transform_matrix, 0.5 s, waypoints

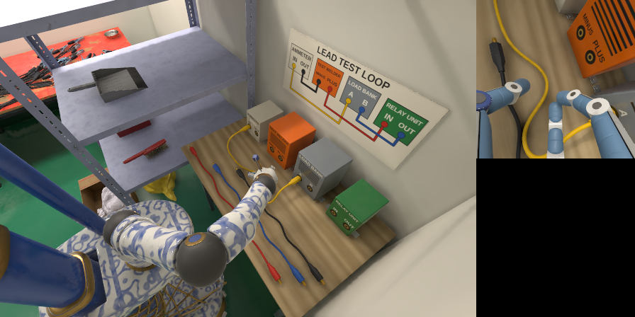R 586 16 914, 45 50 -74, 75 -67 0, 27, tips 0 -44 146, 8 5 147, -9 5 147. Base. Camera 247 -379 1708, 29 54 -79, 85 -52 -5
matrix: 0.493 0.747 0.447 0.586 0.557 -0.665 0.497 0.016 0.668 0.004 -0.744 0.914; gripper: 0.027; thumb: 0.000 -0.044 0.146; index: 0.008 0.005 0.147; middle: -0.009 0.005 0.147
base: 0.000 0.000 0.000

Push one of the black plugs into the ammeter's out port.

matrix: 0.095 0.991 0.089 0.546 0.752 -0.130 0.646 0.086 0.652 0.005 -0.758 0.883
